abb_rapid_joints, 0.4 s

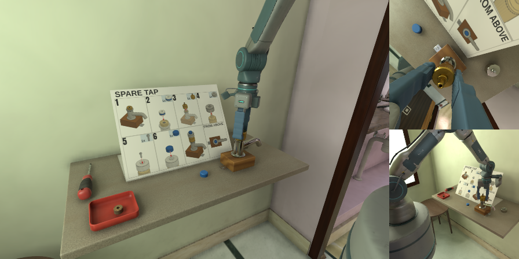R joints 15 46 96 1 38 131, 595 -150 121, 0 1 -100, 55 -83 0, 41. Torso joints 262. Base. Camera 98 324 381, 82 -46 -36, -48 -88 2
MoveAbsJ [15.1,45.8,96.3,0.8,37.6,130.6], vmax, fine, tool0;
g_MoveTo 41.0;
Set_torso [261.9];
Set_base [0.0,0.0,0.0];

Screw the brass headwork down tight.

MoveAbsJ [15.1,45.7,96.5,0.2,37.8,140.3], vmax, fine, tool0;
g_MoveTo 31.4;
Set_base [0.0,0.1,0.0];
